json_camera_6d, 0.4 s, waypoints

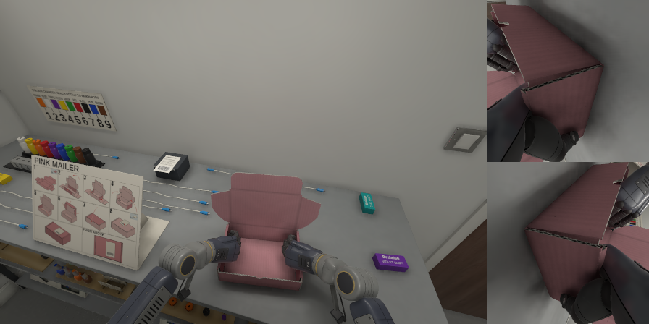R 172 281 698, 19 1 98, -98 -1 19, 4, tips 11 39 122, 25 57 124, 5 57 123, -12 57 122, -28 59 109. L -55 269 724, -4 -2 100, -97 -23 -5, 3, tips 15 -37 123, 26 -57 124, 3 -54 125, -12 -52 120, -27 -55 109. Base. Head 7 38. Camera 1534, 0 -79 -61
{"right": {"position": [0.172, 0.281, 0.698], "rotation": [-0.007, 1.000, -0.012, -0.981, -0.005, 0.192], "gripper": 0.004, "thumb": [0.011, 0.039, 0.122], "index": [0.025, 0.057, 0.124], "middle": [0.005, 0.057, 0.123], "ring": [-0.012, 0.057, 0.122], "little": [-0.028, 0.059, 0.109]}, "left": {"position": [-0.055, 0.269, 0.724], "rotation": [-0.230, 0.973, 0.009, -0.972, -0.229, -0.047], "gripper": 0.003, "thumb": [0.015, -0.037, 0.123], "index": [0.026, -0.057, 0.124], "middle": [0.003, -0.054, 0.125], "ring": [-0.012, -0.052, 0.120], "little": [-0.027, -0.055, 0.109]}, "base": [0.000, 0.000, 0.000], "head": [0.130, 0.660]}

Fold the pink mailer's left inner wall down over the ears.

{"right": {"position": [0.172, 0.288, 0.702], "rotation": [0.001, 1.000, -0.029, -0.981, 0.007, 0.193], "gripper": 0.000, "thumb": [0.019, 0.072, 0.103], "index": [0.020, 0.039, 0.115], "middle": [0.005, 0.048, 0.119], "ring": [-0.012, 0.057, 0.122], "little": [-0.028, 0.059, 0.109]}, "left": {"position": [-0.056, 0.270, 0.727], "rotation": [-0.160, 0.987, -0.010, -0.987, -0.160, 0.006], "gripper": 0.000, "thumb": [0.020, -0.073, 0.103], "index": [0.020, -0.039, 0.116], "middle": [0.005, -0.043, 0.119], "ring": [-0.012, -0.051, 0.120], "little": [-0.027, -0.055, 0.109]}, "base": [0.000, 0.000, 0.001], "head": [0.130, 0.660]}
